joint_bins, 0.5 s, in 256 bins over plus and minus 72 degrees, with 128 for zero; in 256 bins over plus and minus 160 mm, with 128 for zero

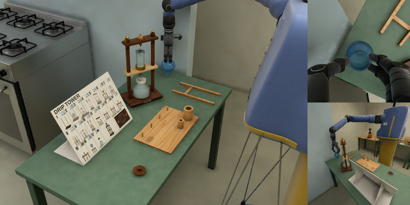R joints 97 52 -123 76 -65 10 1, 828 -585 143, -1 0 -100, -41 91 0, 46, tips 0 -34 176, 15 35 178, -15 34 178. Torso joints 750. Base. Camera 11 1191 1136, 38 -73 -57, -89 -46 0

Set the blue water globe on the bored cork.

141 122 130 128 115 134 131 51 128 128 128 128 128 128 128 128 128 128 128 128 128
